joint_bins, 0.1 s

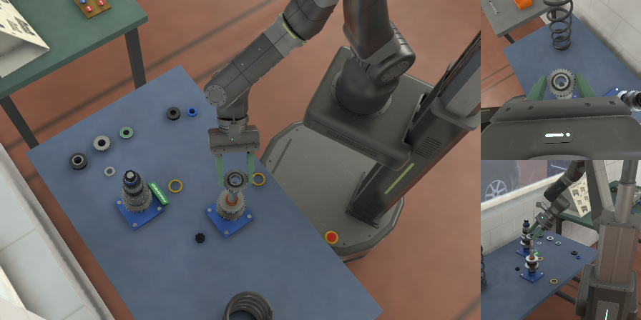R joints -53 35 99 62 50 64, 232 422 265, -40 58 -71, 82 57 0, 57. Torso joints 429. Base. Camera 85 864 1397, 13 -39 -91, -89 -46 7

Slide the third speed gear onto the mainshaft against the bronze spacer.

128 131 129 131 127 124 98 128 128 128 128
